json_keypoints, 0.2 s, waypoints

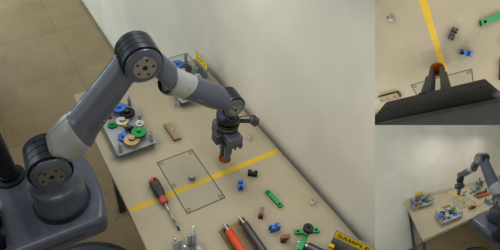R 577 -32 891, 0 0 -100, 1 -100 0, 13. Base. Camera 78 -800 1907, 31 65 -70, 90 -44 -1
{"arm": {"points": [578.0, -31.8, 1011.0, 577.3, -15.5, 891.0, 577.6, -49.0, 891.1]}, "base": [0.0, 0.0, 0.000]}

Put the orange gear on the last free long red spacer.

{"arm": {"points": [556.2, -1.5, 1042.3, 555.1, 8.2, 922.3, 555.3, -11.9, 922.4]}, "base": [0.0, 0.2, 0.000]}
